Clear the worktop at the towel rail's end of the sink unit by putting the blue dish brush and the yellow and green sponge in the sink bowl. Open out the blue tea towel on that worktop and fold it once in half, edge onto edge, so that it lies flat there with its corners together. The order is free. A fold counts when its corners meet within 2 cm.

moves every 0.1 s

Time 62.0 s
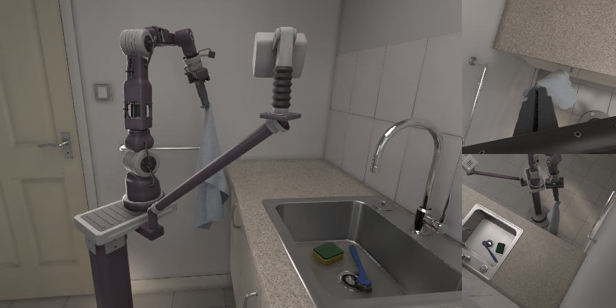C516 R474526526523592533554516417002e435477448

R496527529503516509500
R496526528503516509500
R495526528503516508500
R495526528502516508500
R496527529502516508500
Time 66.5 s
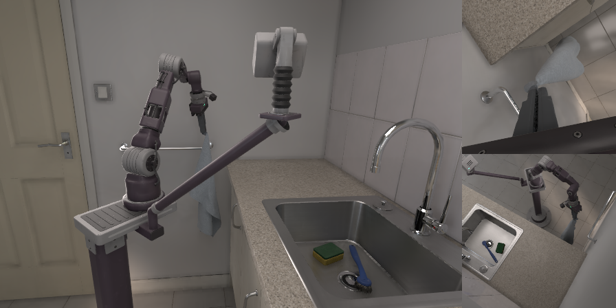C516 R468561563510595529478531408002e449489482

hold
hold
hold
hold
hold
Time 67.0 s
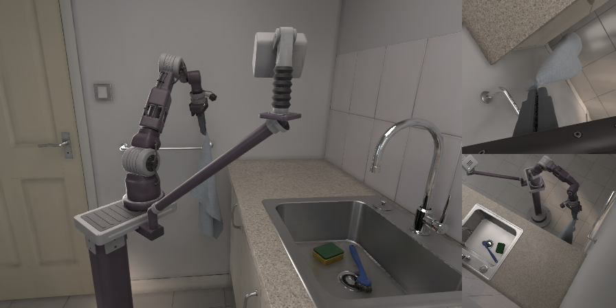C516 R468561563510595529478531408002e449489482

hold
hold
hold
hold
hold
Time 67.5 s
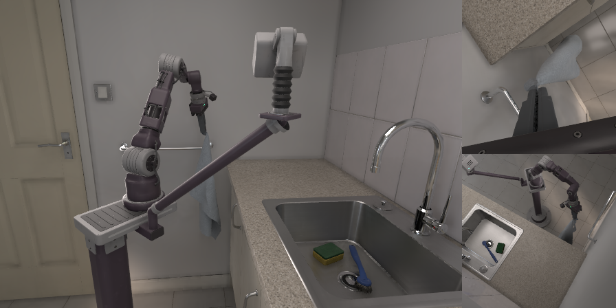C516 R468561563510595529478531408002e449489482

hold
hold
hold
hold
hold
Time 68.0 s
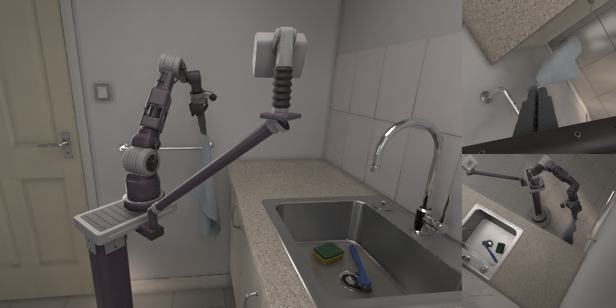C516 R468561563510595529478531408002e449489482

hold
hold
hold
hold
hold
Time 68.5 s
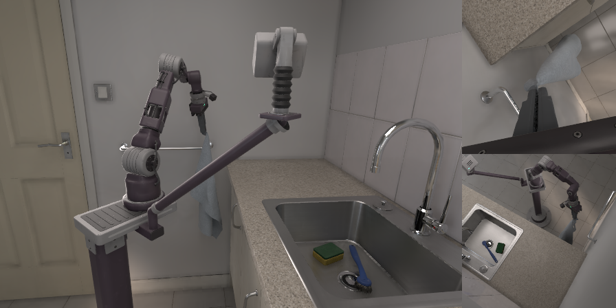C516 R468561563510595529478531408002e449489482

hold
hold
hold
hold
hold
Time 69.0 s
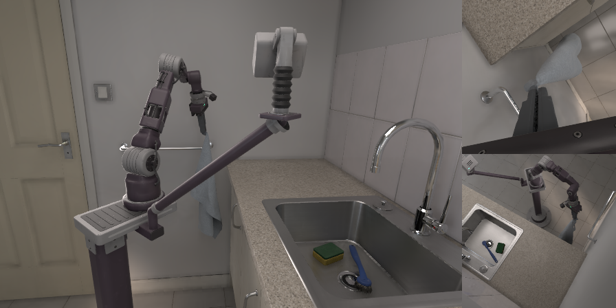C516 R468561563510595529478531408002e449489482

hold
hold
hold
hold
hold
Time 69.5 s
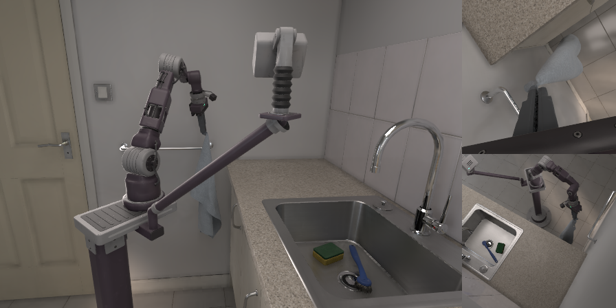C516 R468561563510595529478531408002e449489482

hold
hold
hold
hold
hold
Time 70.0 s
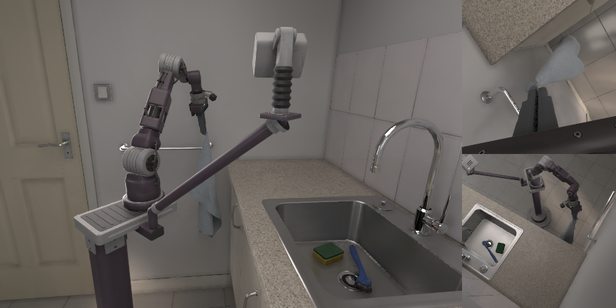C516 R468561563510595529478531408002e449489482

hold
hold
hold
hold
hold
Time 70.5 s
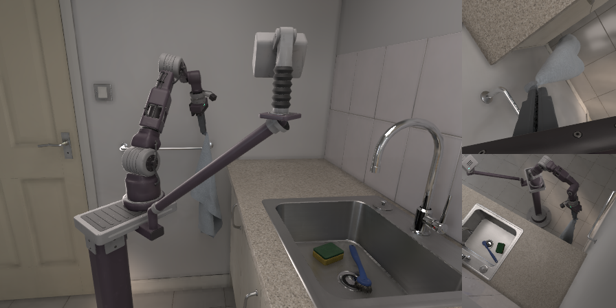C516 R468561563510595529478531408002e449489482

hold
hold
hold
hold
hold
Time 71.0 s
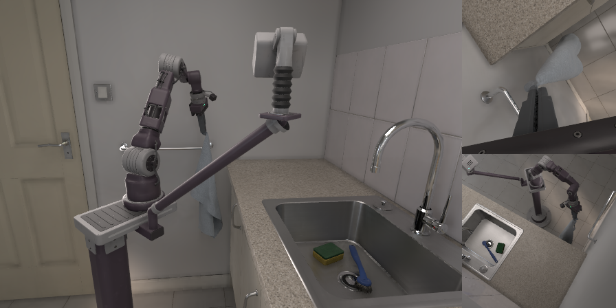C516 R468561563510595529478531408002e449489482

hold
hold
hold
hold
hold
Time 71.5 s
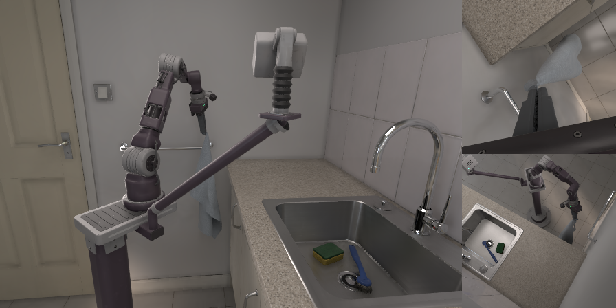C516 R468561563510595529478531408002e449489482

hold
hold
hold
hold
hold
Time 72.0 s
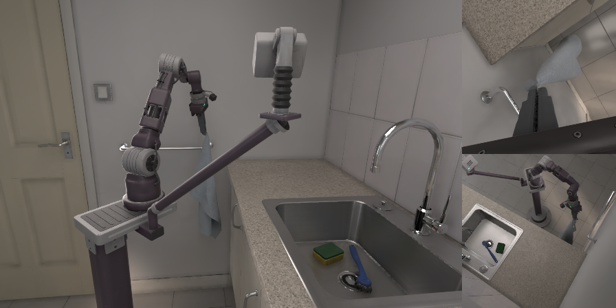C516 R468561563510595529478531408002e449489482

hold
hold
hold
hold
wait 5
R508480503502497496500
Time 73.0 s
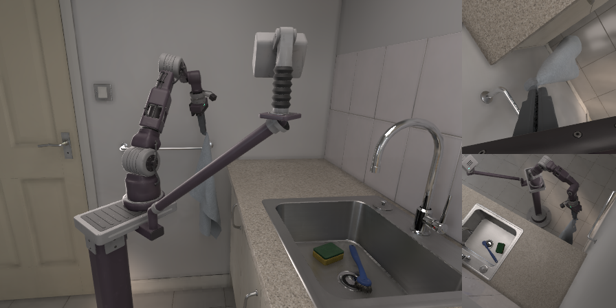C516 R468561563510595529478531408002e449489482

R516461505505493493500
R521450506507491491500
R521450506507491491500
R521450507507492491500
R521451507507492491500
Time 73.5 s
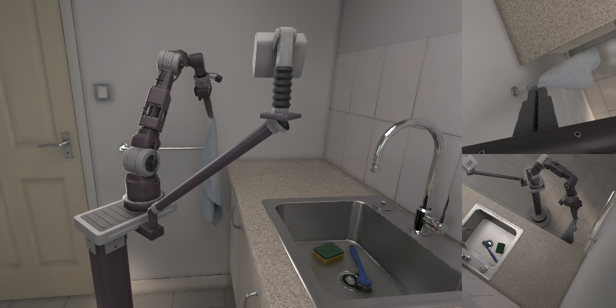C516 R477538566518589541496543410002e449487478

R521451507507491490500
R522452506507491490500
R525455505508492490500
R529459504508493490500
R535462501508497489500
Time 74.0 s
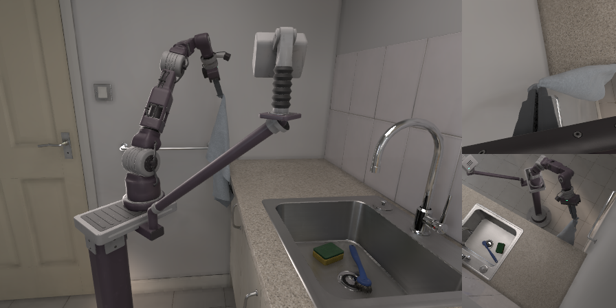C516 R489514569525579556517553417002e452489479

R540465498508501488500
R544470496508503488500
R547476493508503488500
R547483491507503488500e512496485
R546491488505503490500
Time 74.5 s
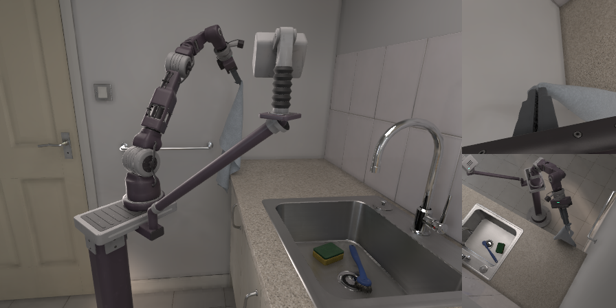C516 R512500566541565564526559424002e457489477

R545503484500503493500
R543513481496503495500
R542520479494503496500
R542523478494503497500
R542525477493503497500
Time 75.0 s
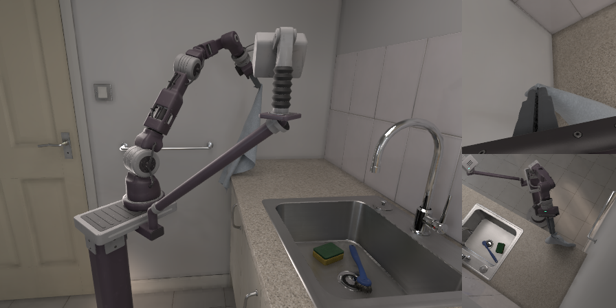C516 R534506557549564559527553420002e465491474

R542526477493504497500
R541526477493504497500
R540527478493503497500
R539528478494503497500
R538530477494503498500
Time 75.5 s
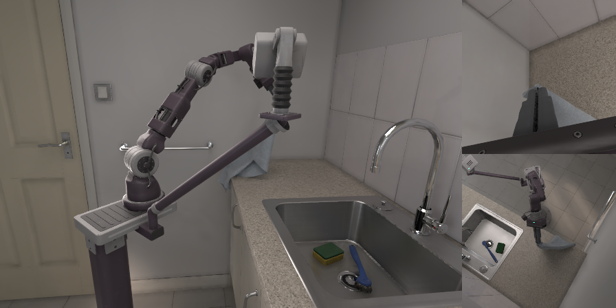C516 R555520546556567549525542413002e474496474

R537532477495503498500
R535533478495502498500
R534534478496502498500
R532534478496502499500
R532535478496502499500
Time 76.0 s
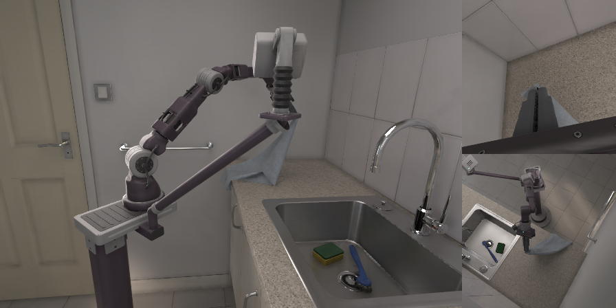C516 R573537535559570541523534409002e484502472

R532535479496502498500
R532536478496502498500e520518495
R531536479496502498500e520520496
R531536478496502498500e520522497
R530536478496502498500e519524499
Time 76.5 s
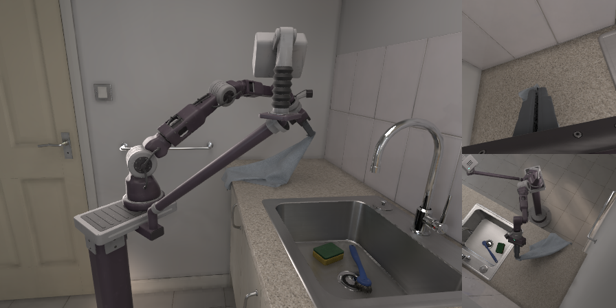C516 R590556525562570534521527406002e494512470

R528535480497502497500e516522498
R527535480498503496500
R525534481499503495500
R524534481500503495500
R524534481500502495500
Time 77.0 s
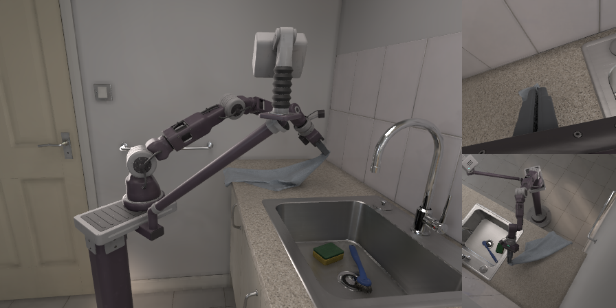C516 R604574515568567529519523404002e501522470

R523534481500502494500
R522533482500502494500
R522534482500503494500
R523534481500503494500
R523534482500502494500
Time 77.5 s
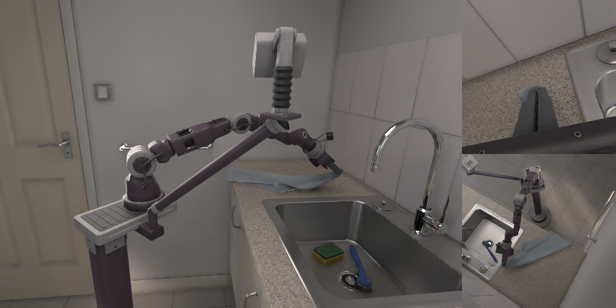C516 R616592506575560527517522404002e507535470

R523533481500502494500
R521531483500503495500
R513520489500502496500
hold
R501501499
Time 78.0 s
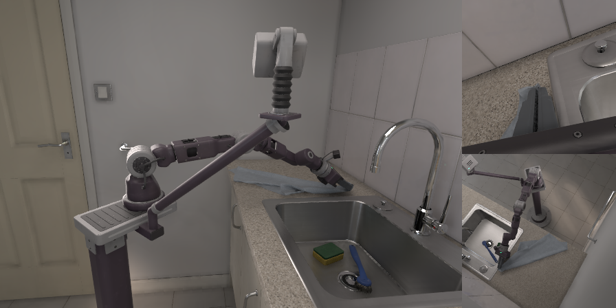C516 R624604499580554525516521403002e511551470

hold
hold
hold
R500511501
R500521501500500500528
R500518500
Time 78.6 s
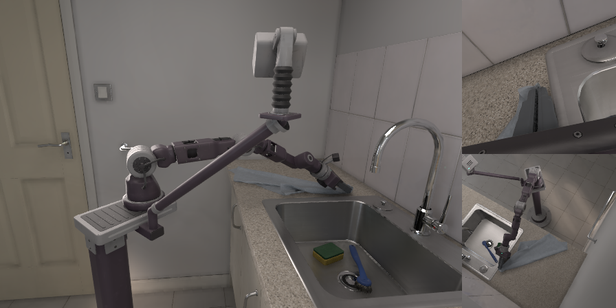C516 R624608500580554525516521403002e511554470

hold
hold
hold
hold
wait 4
R499500497
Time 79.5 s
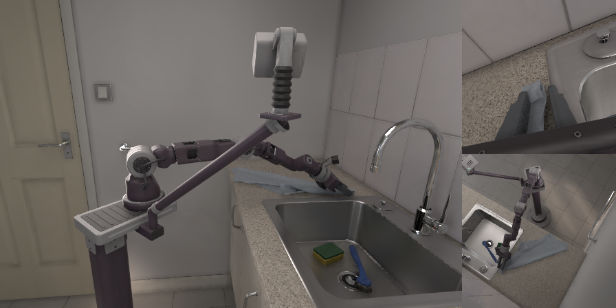C516 R624609500580554526517521404030e511555471

R493483497
R486464498499500501500
R478462503497498504500
R471475508495495508500
R465489514493492511500
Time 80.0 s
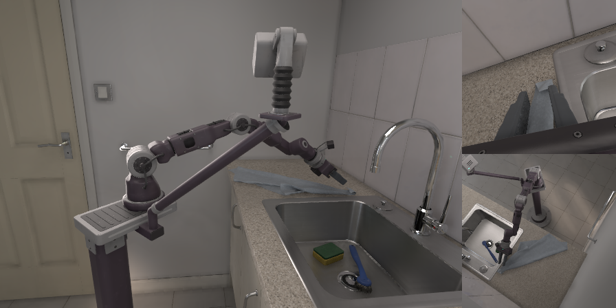C516 R614596501576560526519517403030e507536471

R461497517491490513497
R460502520490489514500
R459503520490489515500e498484485
R459503519491489515500
R459501518491489514500
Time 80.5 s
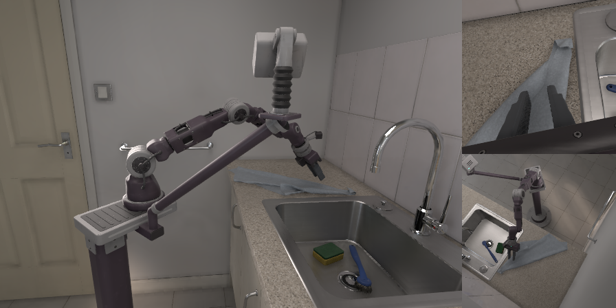C516 R594597510555580525534507406027e504524466

R459502518490489515500
R459502518490489515500
R459502517490489515500
R458501517490489515497
R458502518491489515500
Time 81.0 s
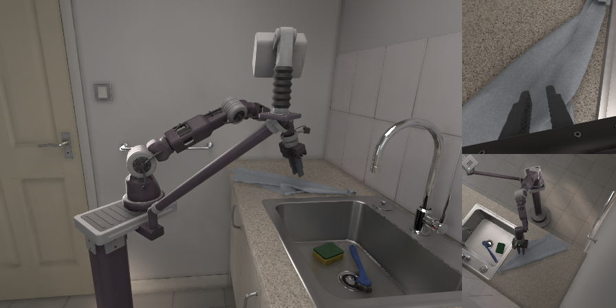C516 R573597518530594518550501413024e503524470

R461502516491490514500
R474501510494494509500
hold
hold
hold
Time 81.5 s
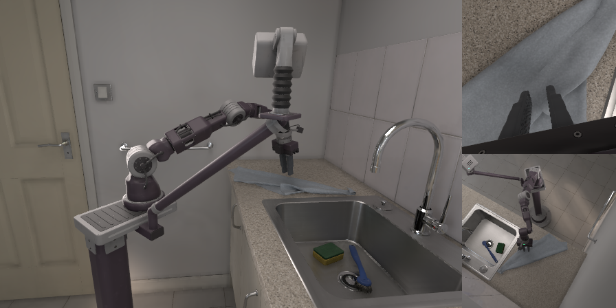C516 R565598521519597513556500417024e501527475

R501504503501492500500
R502507505501485499500
R503509506502481498500
R502510506502481498500
R502510505502481499500
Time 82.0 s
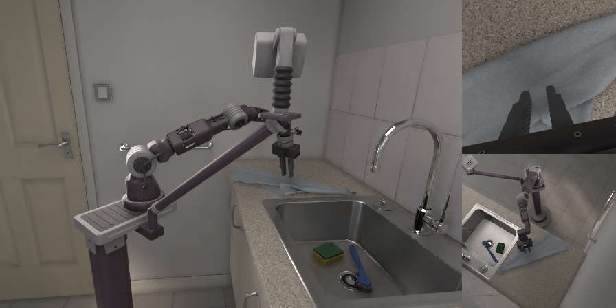C516 R565602524516597520576500435024e504530474

R502509505502481498500
R503510505502481498500
R502509505502482498500
R501506504501489499500
hold
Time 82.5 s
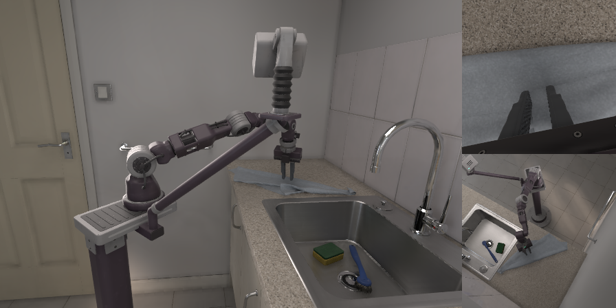C516 R566606526513596526591500458024e506536472

hold
R500500500
hold
R501504501
R502512504
R502516504
R501513502
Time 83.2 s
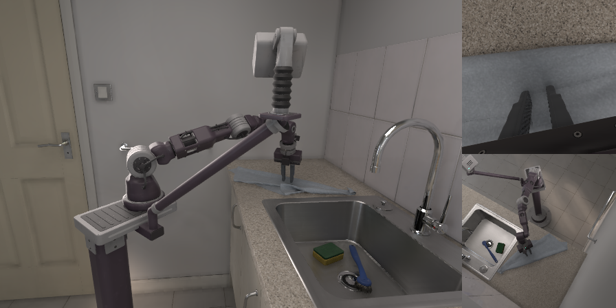C516 R567610527512596526591500458024e507539474

R501507500
R500503500
hold
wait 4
R500501500
hold
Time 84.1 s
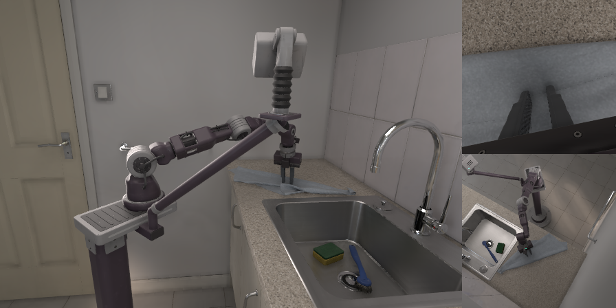C516 R567612527513596526591500458024e507540474

R500502500
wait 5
R500501500500499500490
R500501500500499500490
R500501500500500500490
hold
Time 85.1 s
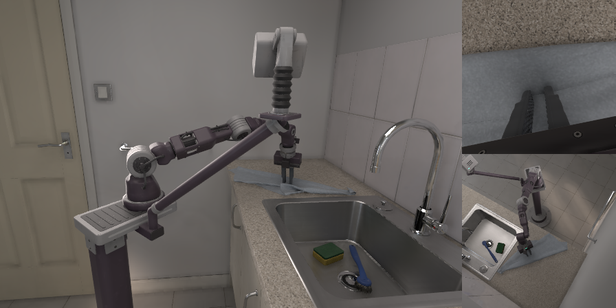C516 R567612527512596527591500458014e507540474

R500501500500500500493
R500501500500500500493
R500501500500500500493
hold
R500501500500500500495
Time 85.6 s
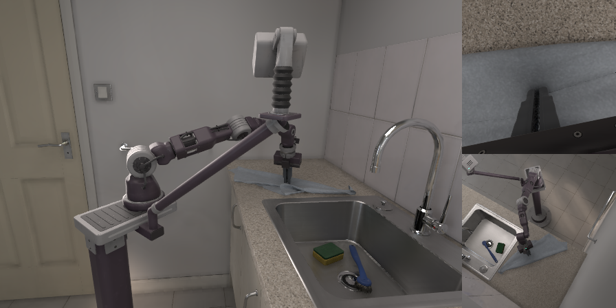C516 R567612527513596527591500458005e507540474

hold
hold
hold
hold
hold
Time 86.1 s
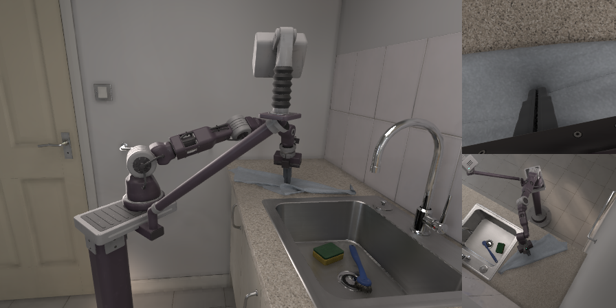C516 R567612527512596527591500458002e507540474

hold
hold
hold
R500487495
R500474489
R500466486
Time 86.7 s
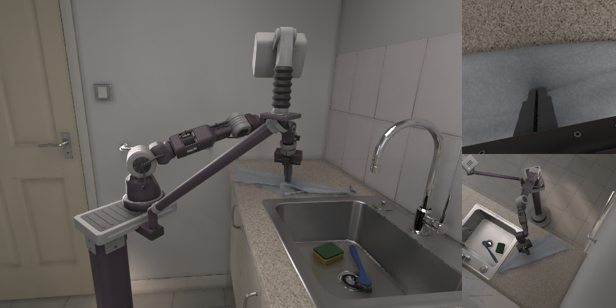C516 R567607525513596527591500458002e507536472

R499468487
R499479492
hold
hold
hold
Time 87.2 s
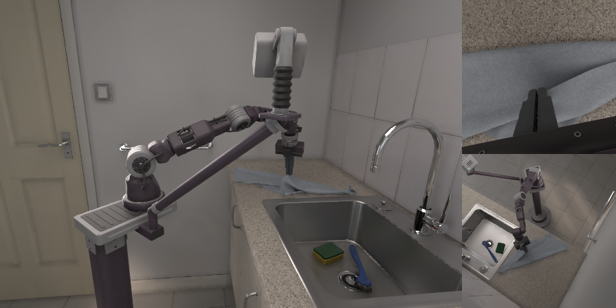C516 R567598522512596527591500458002e506531469

hold
R500488483496498500500
R499475466491495499500
R499471457489494498500
R499476456489493498500
R501484454490493500500
